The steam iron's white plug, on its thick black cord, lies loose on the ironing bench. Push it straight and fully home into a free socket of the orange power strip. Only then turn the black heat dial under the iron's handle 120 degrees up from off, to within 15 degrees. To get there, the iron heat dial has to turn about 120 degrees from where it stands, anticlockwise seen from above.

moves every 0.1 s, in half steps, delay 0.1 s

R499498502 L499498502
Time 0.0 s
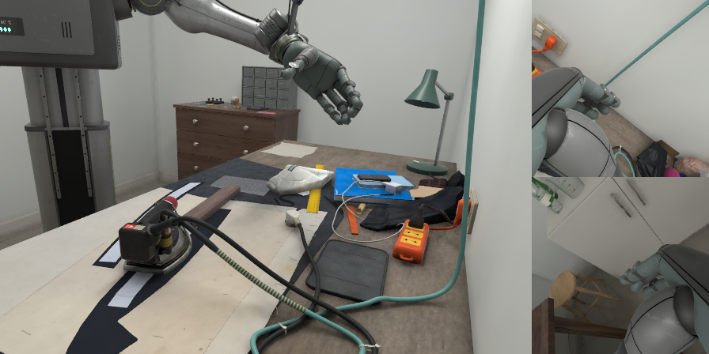C518 R265548324571539441429541443114t518487647i525624648m505625649r485625645l467623622e209520448 L525511410487538409407463498114t518513647i525376648m505376649r485375645l467377622e518488542

Lm500502500
Li498500500m500523498r500513501l500503501
Li495500500m500552482r500549492l502526508
Li494500499m502565454r502570465l507563495
Li495500499m503548449r503561437l509573462
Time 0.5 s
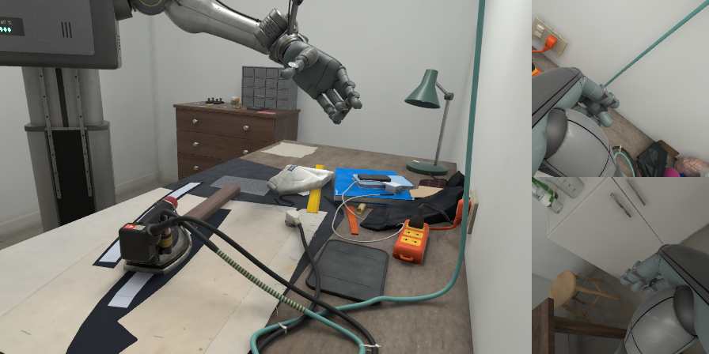C518 R265548324571539441429541443114t518487647i525624648m505625649r485625645l467623622e209520449 L525511410487538409407463498093t518513647i521376648m505427631r485423636l469406630e518488542

Lm502521462r503530444l505547445
Ll502515454
Lm500502492l500500482
Lm500500495r500500498l501500498
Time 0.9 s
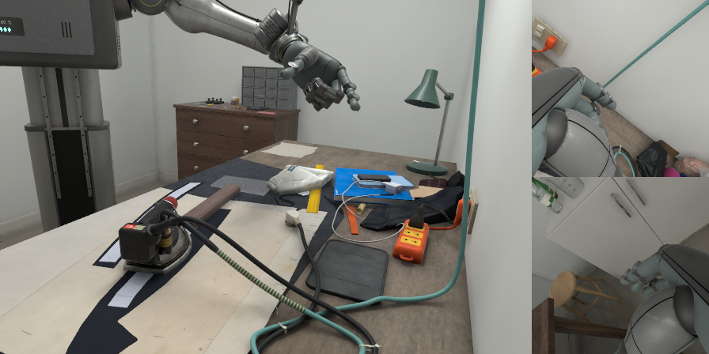C518 R265548324571539441429541443114t518487647i525624648m505625649r485625645l467623622e209520449 L525511410487538409407463498083t518513647i518376647m507448592r488453580l474454574e518488542

Lr500499498l501500498
Ll500499497
Lt500499500i500504501
L506506505504500493500t500496501i500510502
L516518505511500480500t500493501i500513502l501500499
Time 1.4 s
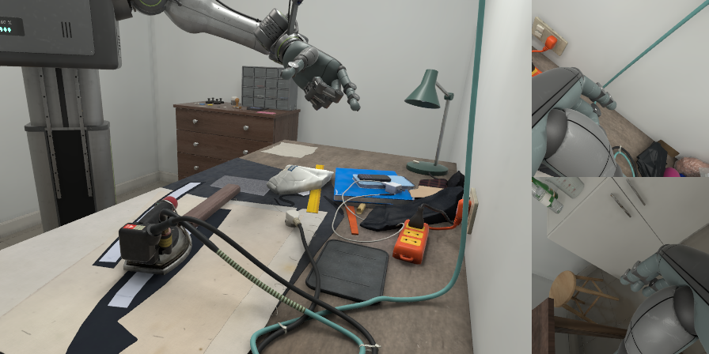C518 R265548324571539441429541443114t518487647i525624648m505625649r485625645l467623622e209520449 L525511410487538409407463498081t518512647i518378648m507448589r488452578l474454572e518488542

L528536508519500465500t500491501i500513501
L536550510528500454500t500489500i500512500
L542564514536498447500t500489500i500511500
L541570517542498447500t500489500i500511500
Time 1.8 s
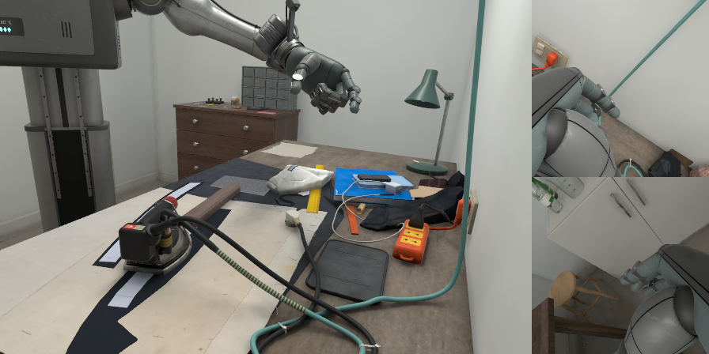C518 R265548324571539441429541443114t518487647i525624648m505625649r485625645l467623622e209520448 L530517411494549413402481496061t518501648i518395649m507448589r488452578l475454571e514499540

L536576521547496448500t500489500i500511500
L530578524552496453500t500489500i500504500
L523582527556494456500t500489500i500504500
L518582530559494461500t500493500i500509499m500500499
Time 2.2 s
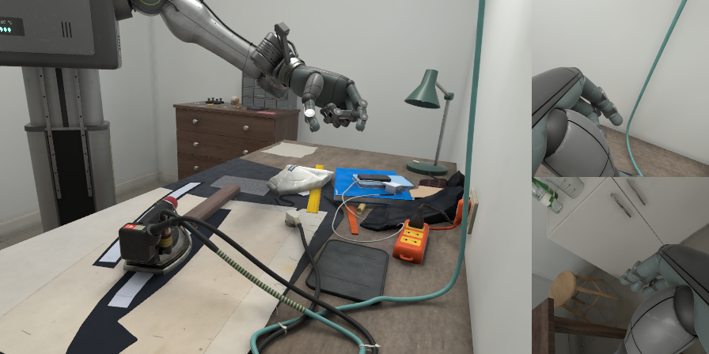C518 R265548324571539441429541443114t518487647i525624648m505625649r485625645l467623622e209520448 L537530414512569429401510494043t518487648i518405649m507448589r488452578l475454571e506517534

L508584533561494467500t500501500i499500500
L498584536564494470500t500501500i500499500
L489584539566494476500t500498500i500497500
L479582540569494481500
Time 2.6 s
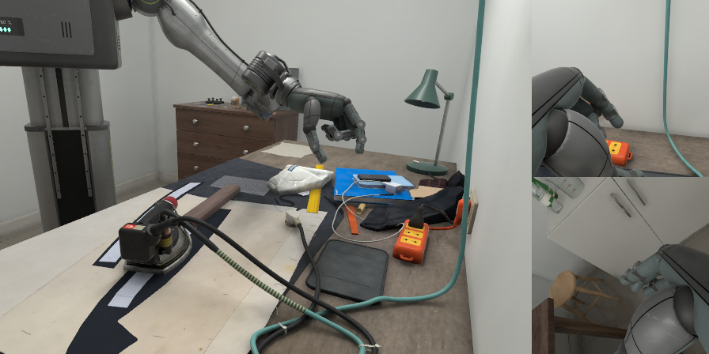C518 R265548324571539441429541443114t518487647i525624648m505625649r485625645l467623622e209520448 L539542420526583451404529497039t518485648i518408649m507448588r488452578l475454571e498528529

L469582541569494487500
L458578542571496493500
L448574541570496497500
R501498502 L438570542571498501500
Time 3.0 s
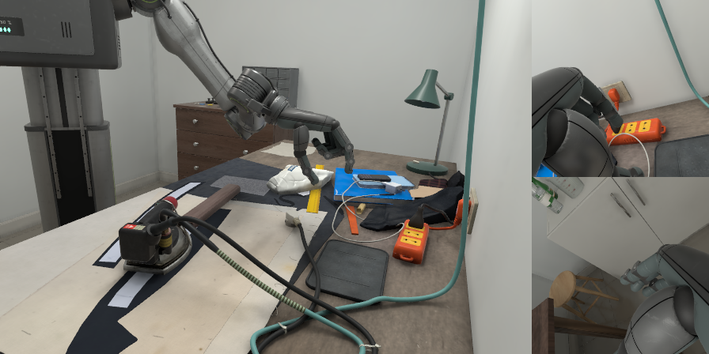C518 R265548324571539441429541443114t518487647i525624648m505625649r485625645l467623622e209520449 L535557428536593489407537508036t518481648i518408649m507448588r488452578l475454571e482545518

L427564541571498508500
L420560539571500512500
L421550535565500514500
L425540529555502515500
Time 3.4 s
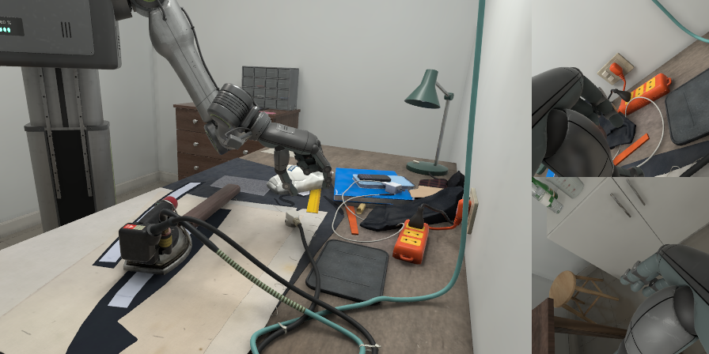C518 R265548324571539441429541443114t518487647i525624648m505625649r485625645l467623622e209520448 L525566435534592521406530519036t518481648i518408649m507448588r488452578l475454571e471552510

L446526521539502511500
L469514514
hold
L497500503503500503500
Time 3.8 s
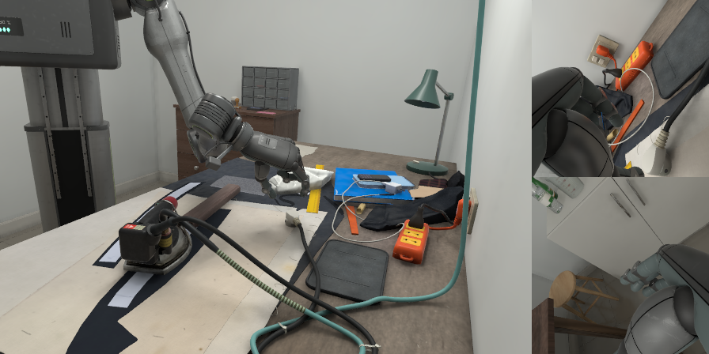C518 R264548324571539441429542443114t518487647i525624648m505625649r485625645l467623622e209520448 L515571440529586543405519526036t518481648i518408649m507448588r488452578l475454571e460557504

L501500502
hold
hold
L510516512501498504500t500497500i500502500
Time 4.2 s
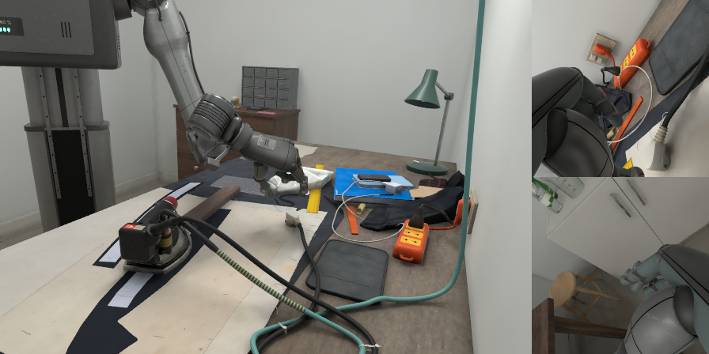C518 R265548324571539441429541443114t518487647i525624648m505625649r485625645l467623622e209520449 L515571440528585544405517526036t518481648i518408649m507448588r488452578l475454571e460557503

L517536520502494508500t500499500i500501500
L527560534504492513500t501485498i501514498m500500499r500500499l500500499
L531572539503492518500t500499500i500501500m500500501r500500501l500499500
L528570537502494514500t499498500i499501500m500500501r500500501l500500501
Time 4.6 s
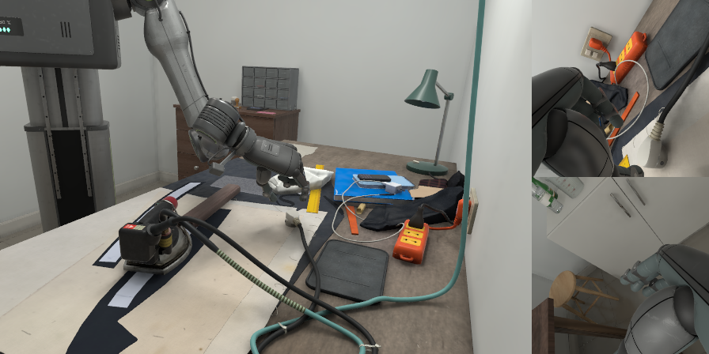C518 R264548324571539441429542443114t518487647i525624648m505625649r485625645l467623622e209520449 L517577443523586546404513524025t519474648i519415648m507448587r488452578l475454570e464555507

L520560532t499504501r500500501l500500501
L511544524499498504500
L505534517
L504520511
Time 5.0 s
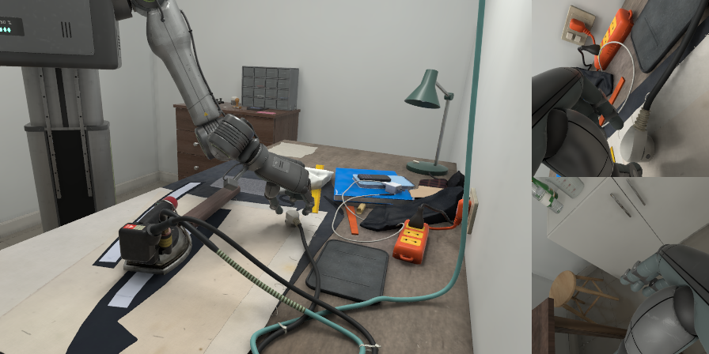C518 R265548324571539441429541443114t518487647i525624648m505625649r485625645l467623622e209520449 L520586448517586548403507522029t518476648i518412649m507448589r488452579l474454571e465555511

hold
hold
L501500502
hold
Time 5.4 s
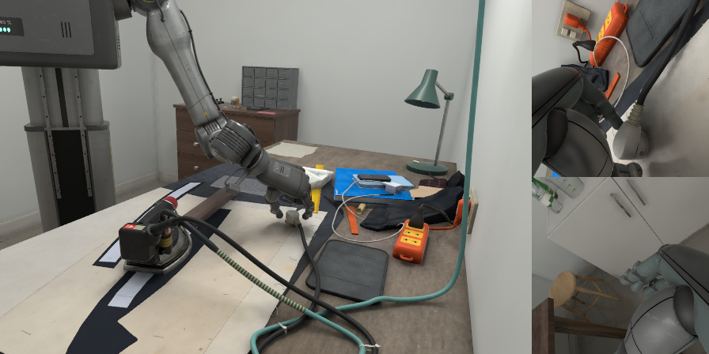C518 R265548324571539441429541443114t518487647i525624648m505625649r485625645l467623622e209520448 L520589449517586547403507522029t518476648i518412649m507448589r488452579l474454571e465555512

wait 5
Lt500495500i500502501
Lt500493500i500504501
hold
Lt500494500i500507500
Lt500495500i500507500
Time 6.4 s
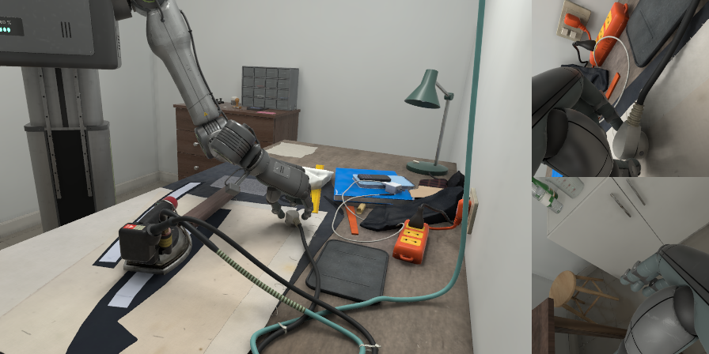C518 R265548324571539441429541443114t518487647i525624648m505625649r485625645l467623622e209520448 L520589449517586547403507522022t518471648i518414650m507448589r488452579l474454571e465555512

Lt500495500i500508500
Lt500499499i500503499
Lt501485496i502516496m500500498r500500498l501500498
Lt503470489i505529489m500500496r500500496l501500497
